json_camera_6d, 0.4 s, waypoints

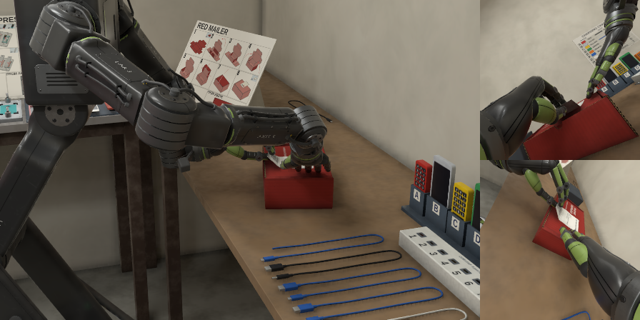R 127 78 1540, 1 93 38, 16 -38 91, 30, tips 55 104 74, 27 144 97, 5 153 102, -18 145 98, -40 123 85. L 65 -17 1674, 89 43 16, -46 83 31, 0, tips 15 -39 123, 21 -54 125, 4 -55 125, -13 -53 122, -28 -55 109. Base. Camera 1471, -1 -94 -35
{"right": {"position": [0.127, 0.078, 1.540], "rotation": [-0.987, -0.053, 0.149, 0.158, -0.376, 0.913], "gripper": 0.030, "thumb": [0.055, 0.104, 0.074], "index": [0.027, 0.144, 0.097], "middle": [0.005, 0.153, 0.102], "ring": [-0.018, 0.145, 0.098], "little": [-0.040, 0.123, 0.085]}, "left": {"position": [0.065, -0.017, 1.674], "rotation": [-0.002, 0.347, -0.938, -0.463, 0.831, 0.309], "gripper": 0.000, "thumb": [0.015, -0.039, 0.123], "index": [0.021, -0.054, 0.125], "middle": [0.004, -0.055, 0.125], "ring": [-0.013, -0.053, 0.122], "little": [-0.028, -0.055, 0.109]}, "base": [0.000, 0.000, 0.000]}

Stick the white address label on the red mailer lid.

{"right": {"position": [0.125, 0.083, 1.540], "rotation": [-0.989, -0.054, 0.136, 0.146, -0.347, 0.926], "gripper": 0.015, "thumb": [0.055, 0.104, 0.074], "index": [0.027, 0.144, 0.097], "middle": [0.009, 0.142, 0.112], "ring": [-0.018, 0.145, 0.098], "little": [-0.040, 0.123, 0.084]}, "left": {"position": [0.067, -0.021, 1.673], "rotation": [-0.001, 0.348, -0.937, -0.463, 0.831, 0.309], "gripper": 0.000, "thumb": [0.015, -0.041, 0.123], "index": [0.021, -0.053, 0.125], "middle": [0.004, -0.054, 0.125], "ring": [-0.012, -0.050, 0.121], "little": [-0.028, -0.051, 0.109]}, "base": [0.000, 0.000, 0.000]}
